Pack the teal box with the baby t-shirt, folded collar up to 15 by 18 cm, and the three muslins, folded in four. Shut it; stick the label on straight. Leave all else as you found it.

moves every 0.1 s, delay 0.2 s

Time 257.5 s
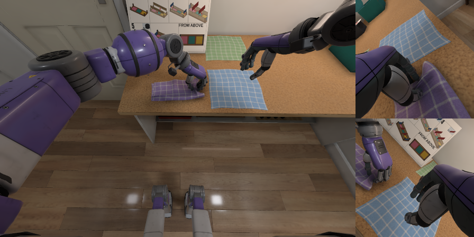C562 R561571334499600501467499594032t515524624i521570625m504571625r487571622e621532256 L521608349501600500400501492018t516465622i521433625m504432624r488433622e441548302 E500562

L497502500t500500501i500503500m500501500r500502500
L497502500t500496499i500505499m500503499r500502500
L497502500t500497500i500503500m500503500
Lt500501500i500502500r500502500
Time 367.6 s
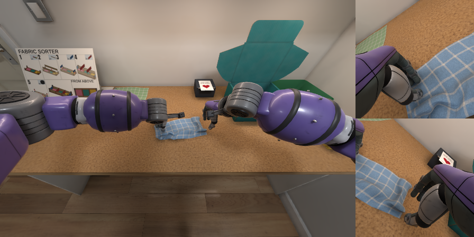C546 R533594337500600502483498598036t515522624i521573625m504572625r487573622e604552275 L482612344501600497523497403011t515465623i521440625m504437625r488437622e419544294 E500546

L501502496t500508502i500494501m500497501r500496500
L501502497t500509500i500490500m500493500r500494500
L500502497t500502500i500494500m500497500r500498500
L500502497500500501500t500506500i500489500m500492500r500494500
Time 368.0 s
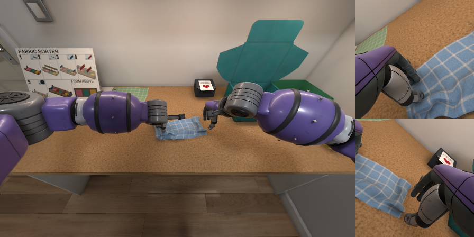C546 R533594337500600502483498598036t515522624i521573625m504572625r487573622e604552275 L482612343501600498523498403021t515471624i521436625m504434625r488434622e419544294 E500546

L500502497t500503500i500492500m500495500r500497500
L501502497500500500500t500507500i500488500m500490500r500494500
L501501497t500504500i500492501m500494501r500498500
L500501497t500508500i500489501m500491501r500494500
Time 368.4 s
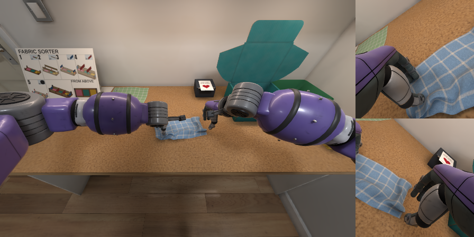C546 R533594337500600502483498598036t515522624i521573625m504572625r487573622e604552275 L482612342500600499523499403034t515477624i521428625m504428625r488428622e419544294 E500546

L500502497t500505500m500493501r500496500
L500502497500500500500t500506500i500491499m500491500r500494499
L500502497t500506500
L500502497t500510500i501492499m500492500r500495500
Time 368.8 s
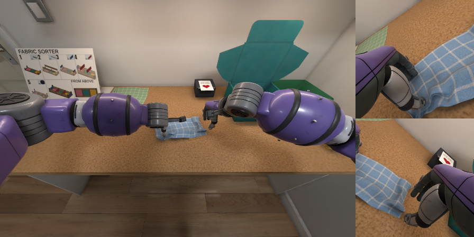C546 R533594337500600502483498598036t515522624i521573625m504572625r487573622e604552275 L483612341501600499523499403047t515482624i521419625m504420625r488423622e418544293 E500546

L501502497t500510501i500498501m500493501
L501502496t500513500i500501501m500492501r500496500
L501502496t500513500i500504501
L500502496t501516499i500501500m500492500r500495500
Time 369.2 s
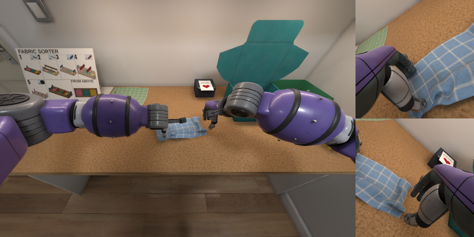C546 R533594337500600502483498598036t515522624i521573625m504572625r487573622e604552275 L483612340501600499523499403058t515485624i521410625m504414625r488417622e418545293 E500546

L500502496t501511499i500499500m500493500
L500502497500500500500t500503500i500496500m500493500r500495500
L500502497i500494500m500492500r500495500
L500502497t500497501i500494500
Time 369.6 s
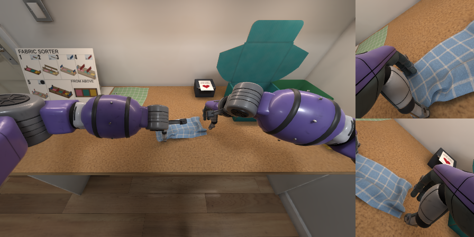C546 R533594337500600502483498598036t515522624i521573625m504572625r487573622e604552275 L483612338501600499523499403076t515501624i521412625m504408625r487412622e418545293 E500546

L500502497t500500501i500493499m500492500r500495500
L500502497i500496500
L500501497t500503500i500497500m500494501r500496500
L500501498t500503500m500495501r500497500
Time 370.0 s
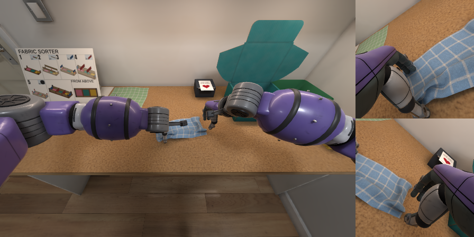C546 R533594337500600502483498598036t515522624i521573625m504572625r487573622e604552275 L484612337501600500523500403082t515500625i521405625m504402625r487407622e418545293 E500546

L500502498t500505499i500498500m500494500r500495500
L500502497t500504500i500498500
L501502497t500504500i500497500m500494500r500496500
L500501498t500503500i500497500m500495500r500497500
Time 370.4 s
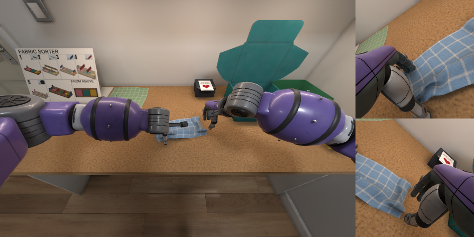C546 R533594337500600502483498598036t515522624i521573625m504572625r487573622e604552275 L484612336500600500523500403089t515504625i521401625m504398625r487402622e418545293 E500546

L500501497t500503499i500497500m500495500r500497500
L500501497t500503499i500497499m500495500r500496500
L500501497m500497500
Lm500499500
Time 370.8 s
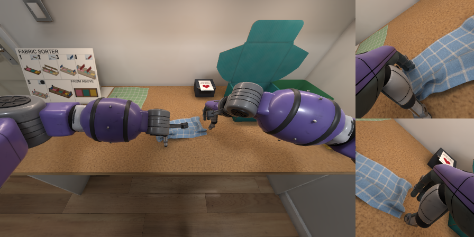C546 R533594337500600502483498598036t515522624i521573625m504572625r487573622e604552275 L484612334500600500523500403096t515509624i521397625m504392625r487397622e418546293 E500546

L500501500i500497499m500501500
Li500496499m499503500
Lm499503500
L500501500500500500500i500496499m499504501
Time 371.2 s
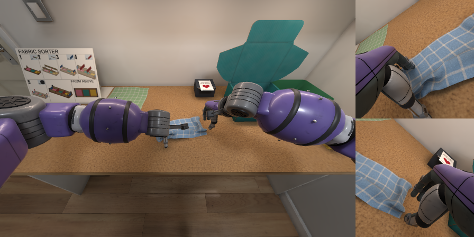C546 R533594337500600502483498598036t515522624i521573625m504572625r487573622e604552275 L484612334500600500523500403096t515511623i521398625m504390625r487394622e418546293 E500546

Li500499500m500504501
L500495499i500501500m500505501e500493501
L500487499t500498501
R502499499 L500477501i500503501m500505500r500503500
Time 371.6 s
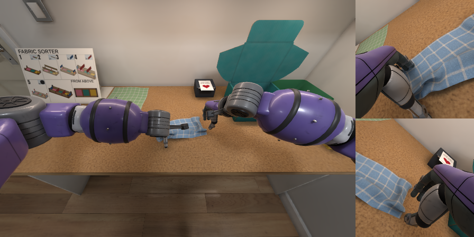C546 R533594337500600502483498598036t515522624i521573625m504572625r487573622e604552275 L484612334500600500523500403096t515511623i521394624m504391625r487394622e418546293 E500546

R505498499 L500471501t500496501i500504501m500501500r500501500
R508496498 L501473501500505500500r500505500
R510495498 L501482500500511500500t500495501i500505501m500501500r500507500
R511494497500499500500 L501488501500515500500t500497500i500503500m500503500r500502500
